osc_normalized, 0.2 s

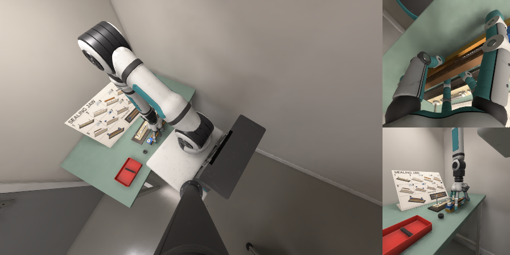R 374 12 20, 0 0 -100, 98 19 0, 38, tips 0 -18 146, 99 -32 139, 16 27 146, -16 27 146, -99 -32 140. Base. Camera -23 142 927, 21 -29 -93, -81 -59 0

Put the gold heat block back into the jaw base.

[0.028, 0.005, 0.120, 0.000, 0.000, 0.000, 0.70, 0.000, 0.000, 0.000, -0.030, 0.008, 0.015, 0.006, -0.001, 0.003, 0.000, 0.000, 0.000, 0.024, 0.006, 0.011, 0.000, 0.000, 0.000]
